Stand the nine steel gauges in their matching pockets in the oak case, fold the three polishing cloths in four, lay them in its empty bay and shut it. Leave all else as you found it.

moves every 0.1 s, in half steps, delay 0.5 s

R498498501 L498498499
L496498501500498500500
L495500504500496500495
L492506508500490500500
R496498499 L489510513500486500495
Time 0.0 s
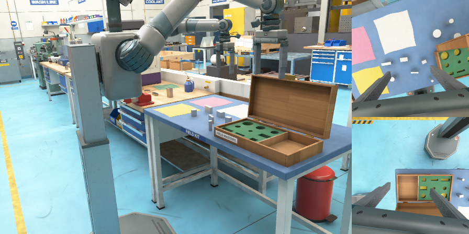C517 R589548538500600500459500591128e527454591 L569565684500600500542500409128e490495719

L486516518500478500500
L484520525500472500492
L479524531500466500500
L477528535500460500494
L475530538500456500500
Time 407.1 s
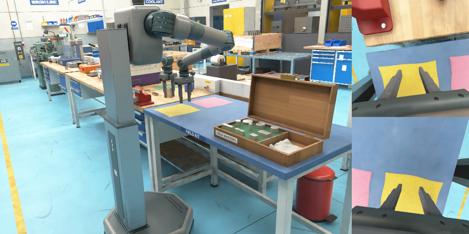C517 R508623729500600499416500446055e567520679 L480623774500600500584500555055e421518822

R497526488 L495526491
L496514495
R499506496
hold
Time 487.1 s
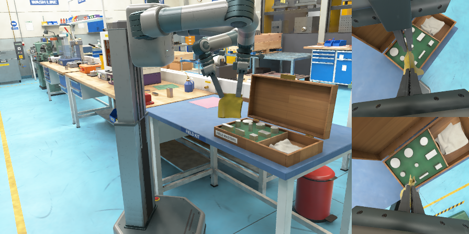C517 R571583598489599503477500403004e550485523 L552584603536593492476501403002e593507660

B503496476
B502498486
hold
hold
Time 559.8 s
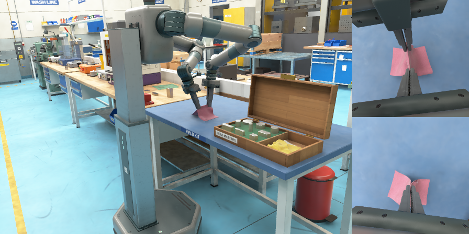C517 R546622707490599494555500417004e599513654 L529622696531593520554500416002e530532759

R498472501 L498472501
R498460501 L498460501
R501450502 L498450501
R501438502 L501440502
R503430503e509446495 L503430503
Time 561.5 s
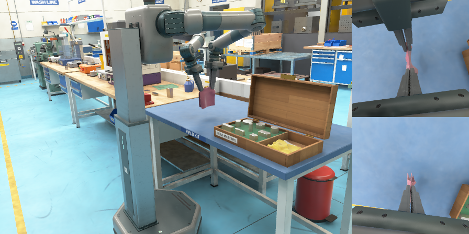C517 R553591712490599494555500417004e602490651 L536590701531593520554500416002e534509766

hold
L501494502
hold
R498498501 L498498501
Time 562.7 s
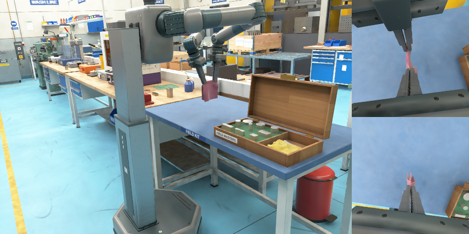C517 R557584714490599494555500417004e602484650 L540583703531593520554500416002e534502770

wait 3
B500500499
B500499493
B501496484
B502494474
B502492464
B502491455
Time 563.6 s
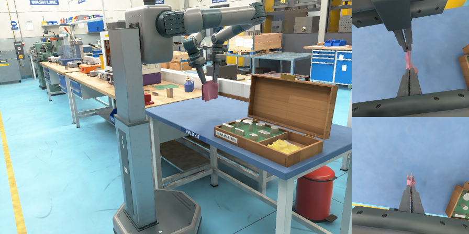C517 R557584714490599494555500417004e602484650 L540583703531593520554500416002e534502770

B502489447
B503487439
B503486432
B504485427
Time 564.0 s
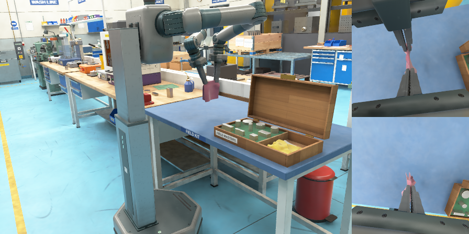C517 R561584706489599494549500413004e602484638 L543583696532593518549500413002e543502762

B503484422
B504482419
R498498499500502500500 B503482416
B504482415
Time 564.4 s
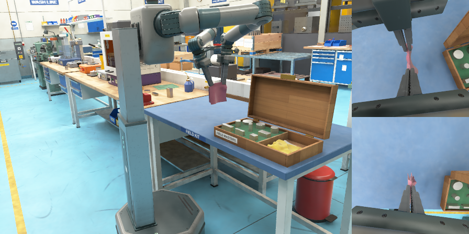C517 R570584682488599496534500406004e599484609 L551583676535593512533500406002e561502741

B503482415
B504482417
B503483419
B503484422
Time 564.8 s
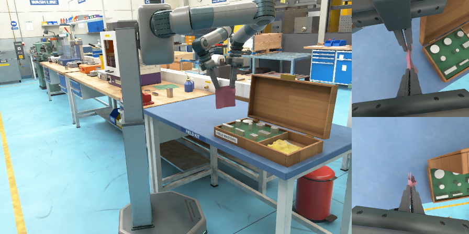C517 R576584654488599499514500401004e587484571 L556583651537593505513500401002e581502709

B503485427
B503486433
B503488440
B503489447
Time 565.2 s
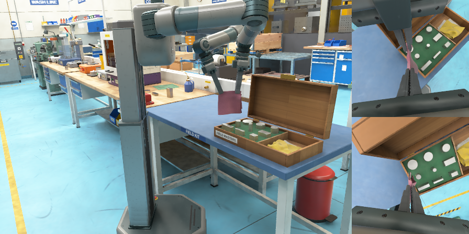C517 R574584614488599502486501401004e565484536 L553583617537593495486501401002e593502671

B502491456
B502492465
B501495474
B501497484
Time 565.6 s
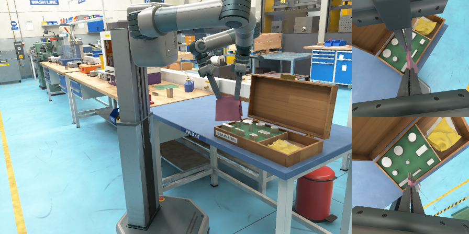C517 R565584586489599505467501406004e542484512 L546583593535593488467501406002e595502639

hold
hold
B500500500
hold
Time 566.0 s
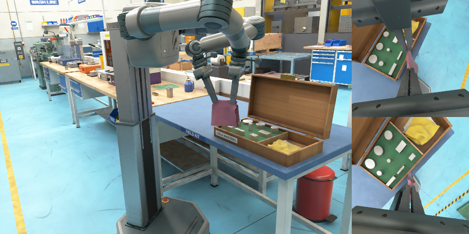C517 R559584573489599506458501409004e527484501 L540583582534593485458501409002e594502621

hold
hold
hold
hold
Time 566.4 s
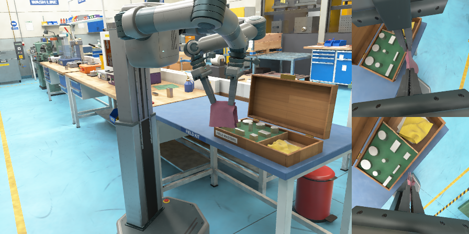C517 R558584571489599506456500410004e526484500 L540583580533593484456500410002e594502619

hold
hold
hold
hold
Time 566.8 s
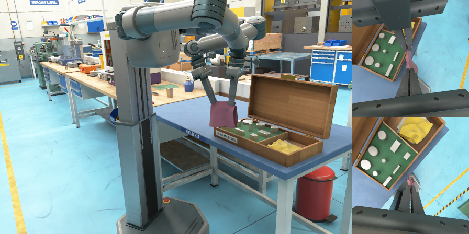C517 R558584571489599506456500410004e526484500 L539583580533593484456500410002e594502619

hold
hold
hold
hold
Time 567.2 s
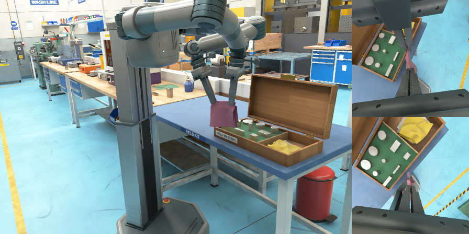C517 R558584571489599506456500410004e526484500 L539583580533593484456500410002e594502619

hold
hold
hold
hold
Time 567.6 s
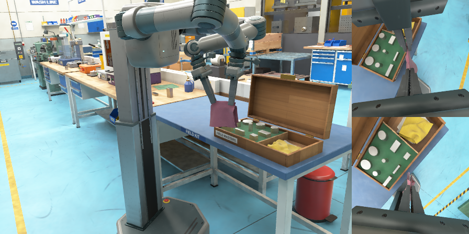C517 R558584571489599506456500410004e526484500 L539583580533593484456500410002e594502619

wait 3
R502498499 L502498501
R506498498500502500500 L508498500500502500500
R515498494502504499500 L517498495502504499500
R524498489501508498500 L525498493501506498500
R533496483503510497500 L536498488501510498500
R542496478503512497500 L546496485503512497500
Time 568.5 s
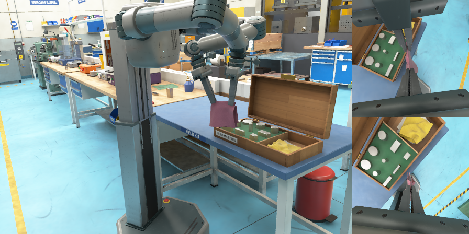C517 R558584571489599506456500410004e526484500 L539583580533593484456500410002e594502619

R551496474503514497500 L555496483503514497500
R560496469503516495500 L565496480503516497500
R569494463503520495500e497506497 L576496475503518497500
R574494459505522495500e497508497 L582496473505520496500
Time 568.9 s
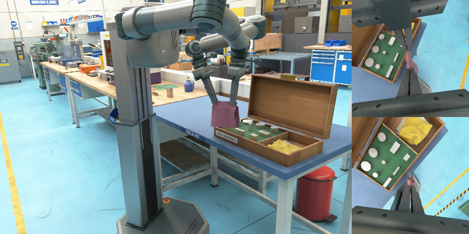C517 R560584570490599507454501411004e525485499 L542583579534593484454501411002e595500621

R578494458505522495500e497510497 L587494470505522495500
R580496457505522495500e502514501 L587494470505522495500
R578494458505522495500e502518501 L587494470505522495500
R580494457504522493500e505514505 L589494469505522495500
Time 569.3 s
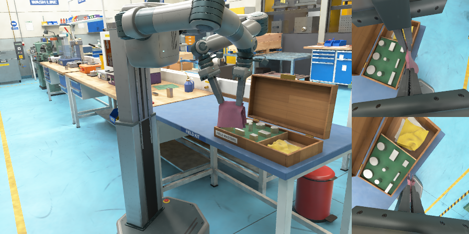C517 R568584565492599509448504415004e524486498 L551583576534593483447504415002e599496628

R578496460506522492500e508520506 L590494471505522495500
R578496460506522492500e511520509 L590494471505522495500
R578496460507522494500e514522513 L590494471505522495500
R578496460505522495500e517518516 L590496471505522495500
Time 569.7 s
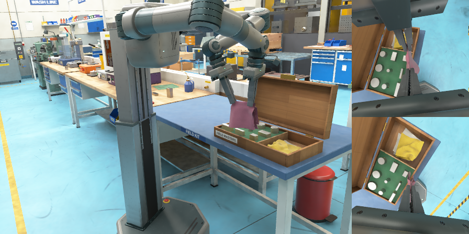C517 R580583558495599513438507422004e523487497 L564583571534592482438507422002e603490635

R579500464506520492500e520522519 L591498475506520492500
R583502469508520490500 L592500479508520490500
R583506479510518485500 L594504487511518487500
R586510487512516482500 L593510493512516484500
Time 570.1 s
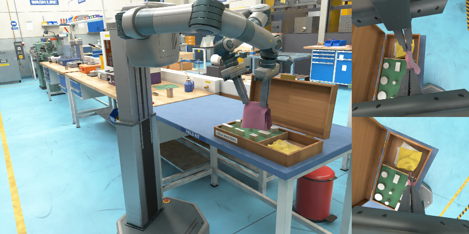C517 R593583552500599516430511429004e524490498 L578582566534592481430511430002e605486640

R581512494513514480500 L589514500514514482500
R576516498513512480500 L582516504513512480500
R569514502513512480500 L572514507513510480500
R559514504512510482500e509538518 L564512507512508482500
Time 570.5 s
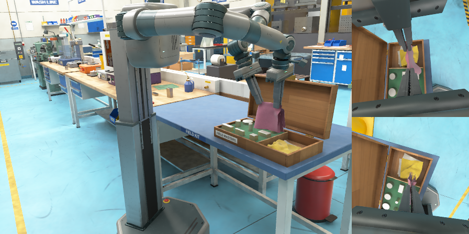C517 R607583546506598520423518439004e527493501 L594582562536591481422518439002e606485643

R549510505510508483500e511530516 L554510508508506485500
R538510504507506488500 L543508507507504488500
R528506503506504490500 L531508506506504490500
R519504503504504493500 L520504505
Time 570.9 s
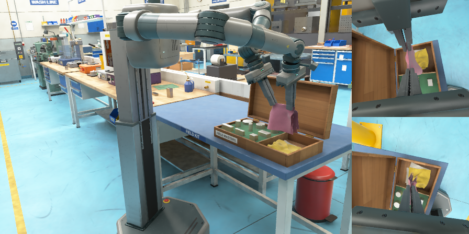C517 R618585545516595526421528445004e528500503 L607585562542589484421528446002e606484642

R511500503 L511500503
L502500501501500498500
L501498502
hold
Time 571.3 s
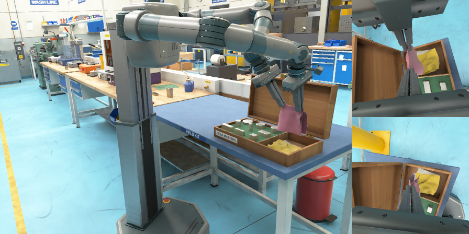C517 R627588545525592530422537450004e529503504 L616587563549586487421537451002e605485641

hold
hold
hold
hold
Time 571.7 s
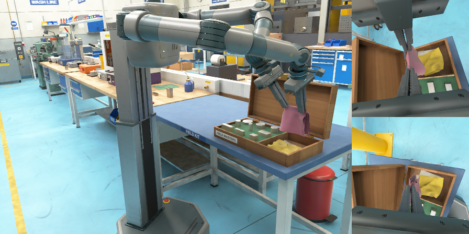C517 R628588545527591531422539451004e529504505 L617587563550586488422539451002e605485640

hold
R499500502 L499502502
R501504504502500499500 L501506504
R506512507501500498500 L504512507501500498500
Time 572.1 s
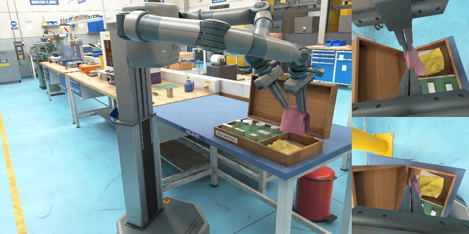C517 R628588545527591531422540452004e529504505 L618587563551585488422539451002e605485640

R508518508503500497500 L509518510
R514528513503500495500 L513526511503500495500
R516534514504500493500 L518532514504500493500
R521538517504500493500 L521536517504500493500
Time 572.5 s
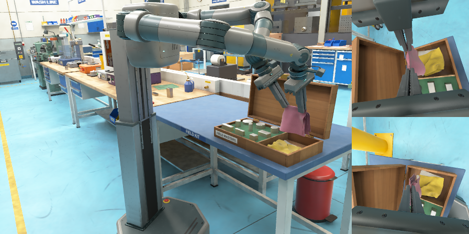C517 R628588545527591531422540451004e530504505 L618587563551585488422539451002e605485640

R523538516504500491500 L524538518504500493500
R528536519504502491500 L529538521506500490500
R531534523506502490500 L531534523506500490500
R534532524506502490500 L534532524506500490500
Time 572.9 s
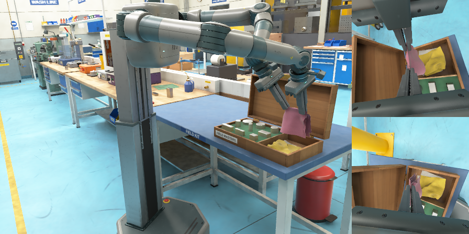C517 R631592547528590533423542452004e531508507 L620591564552585489423542452002e605488640

R531528523505500488500 L531530523506500490500
R517526516506500490500 L519528516506500490500
R501524504504500491500e496526507 L501524504
R481518491e486514487 L479516491505500495500
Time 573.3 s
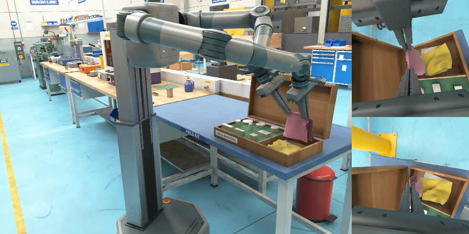C517 R635598549532588535425546453004e532514511 L624597567556582492425546453002e605492639

R466510480503500495500 L466510480
R456504475 L458506474501500498500
R453502473 L455504473
R451504474 L453506473
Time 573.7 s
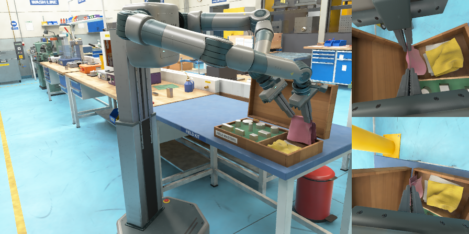C517 R639603552536586537427551454004e533520514 L628602569560580494427551454002e605496638

R453508473 L454508475
R454510475 L454512475
R454514475 L454514475
R454518475 L456518475
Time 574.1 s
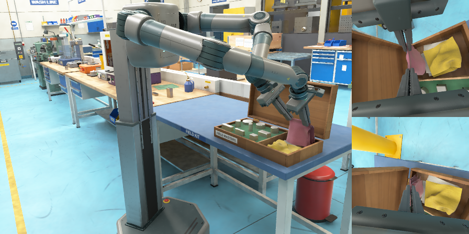C517 R635605549538584538428553455004e528520508 L623604566561579495428553455002e602498633

R456522477 L456522477
R458526476 L459526478
R461528480e479512485 L461530480
R464532481e482514488 L466532480
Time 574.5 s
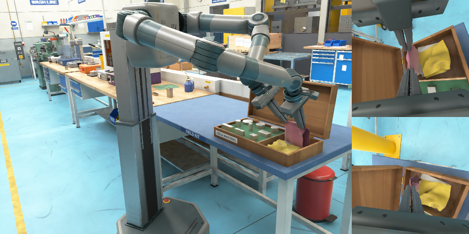C517 R627607544538584538428553455004e522520501 L616606562561579495428553455002e599500628

R466534482e483518492 L466534482
R469536484 L469538484
R471540485 L471540485
R474542488 L474542488
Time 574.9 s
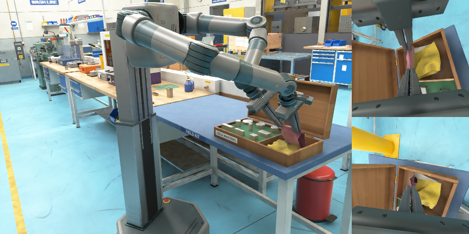C517 R620611540538584538428553455004e517522497 L610610558561579495428553455002e596504623

R476542490 L476542490
R481536493 L481538493
R484532494 L484532496
R489522497 L489522497
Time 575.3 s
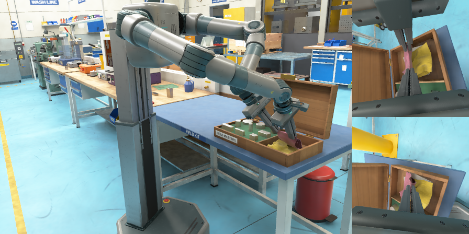C517 R616617537538584538428553455004e513525495 L605616555561579495428553455002e592510619

R491516498 L491516498
hold
hold
R499500502
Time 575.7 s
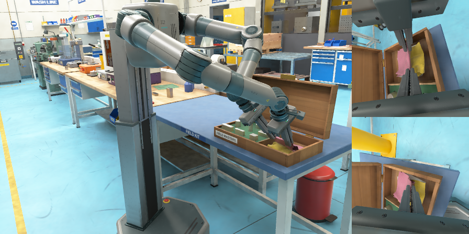C517 R613623536538584539428553455004e511529495 L602622553561579495428553455002e589515616

R499498502
hold
hold
hold
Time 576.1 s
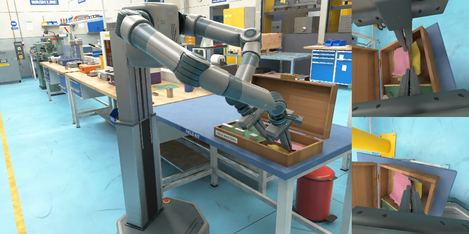C517 R612625535538584538428553455004e510530496 L601624552561579495428553455002e588517615

hold
hold
R499496504
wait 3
R499494502498500501512 L499494504500500500514
R499492502 L499492504
hold
R499494502500500500500
hold
R499496502
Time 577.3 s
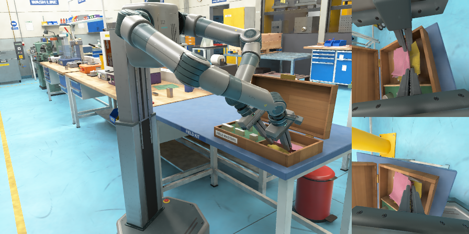C517 R612625535538584538428553455009e510530496 L601624552561579495428553455002e588517616

hold
hold
R496494501 L496494501
R492488500499500502500 L493488498499500502500
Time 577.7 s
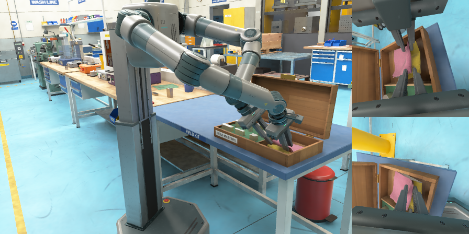C517 R612624535538584538428553455016e511530495 L601624553561579495428553455016e588516616

R486480495497500505500 L486480494497500505500
R481472493496500507500 L483472490495500505500
R479462491492500510500 L479464491492500510500
R479454493490500515500e514448492 L481454493492500515500
R486448494488500518500e534440501 L486448495489500520500
R489446497485500523500e542438511 L491446498485500523500
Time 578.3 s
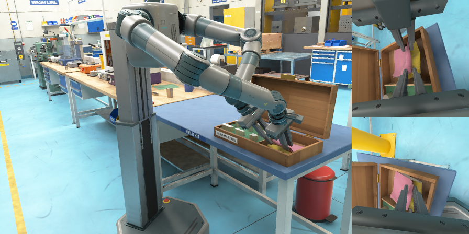C517 R611624535538584538428552455016e510529495 L600623552561579495428552455016e588515616

R496444501486500525500 L497446503484500523500
R500442506484500525500 L502444506484500525500
R505440511484500525500 L507440511484500525500
R511436516484500525500 L514436515484500525500
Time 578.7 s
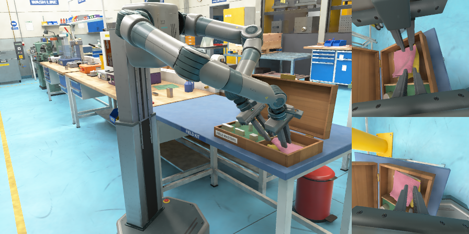C517 R608618533533588535425547453016e511521492 L597617550556582492425546453016e591510618

R515436519484500525500 L517436518485500523500
R518438522485500523500 L520438521485500521500
R517446522487500520500 L518446520488502518500
R515454519490500515500 L515454519490500515500
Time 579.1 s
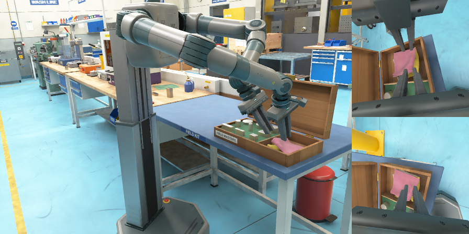C517 R608609533520594527419532450016e518512495 L597608550544588484419531450016e598504627

R510466514493500512500e539478543 L510466514493500512500
R506474507494500508500 L507476509494500510500
R502484506
L499492502
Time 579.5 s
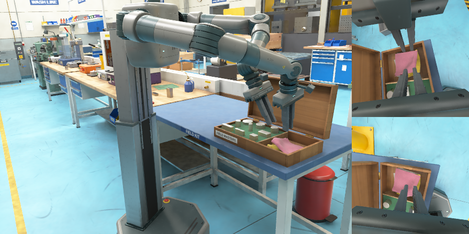C517 R611601535509597520416519448016e527505502 L600600553535591478417519448016e605497639

hold
hold
hold
hold
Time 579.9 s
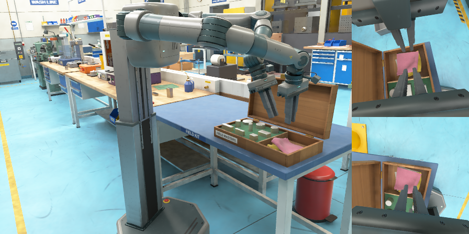C517 R613596537503599516415511448016e532501507 L602595555528592474416511448016e607495645

hold
R496500501
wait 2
R498494499 L498502501
R498488494498500501504 L500508500501500502504
R497480490 L502518499504500505500
R498472484496500501505 L504526501505500509508
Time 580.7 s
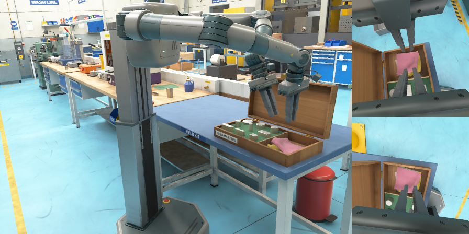C517 R613595537502599516415510448016e532501507 L602595555528592474415510448016e607495645

R498462478495500504500 L506536500506498513500
R498454469493500504506 L508544500508498514506
R497444466491500505500 L508554500509498516500
R498438461489500505505 L511560501509498518504
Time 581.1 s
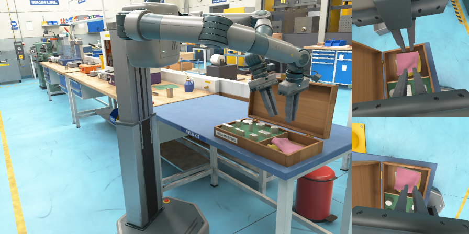C517 R613595537502599515415510448020e532500507 L602595555527593474415510448020e607496645

R498438461488500503500 L510564499509498518500
R498440463489500505503e508466508 L508566500506500515500
R497448468e509470510 L506566500505500511500
R497456474493500504500 L502566501
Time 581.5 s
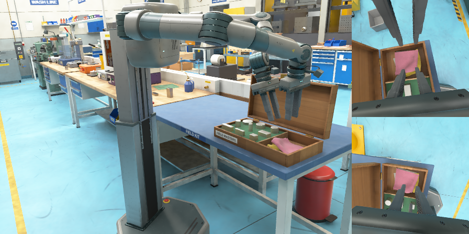C517 R613588532501599512415507447031e532497507 L604602554520595478415506447032e606500644

R497466480 L502564499
R497476488496500501500 L500560500
L500552500
L500542500
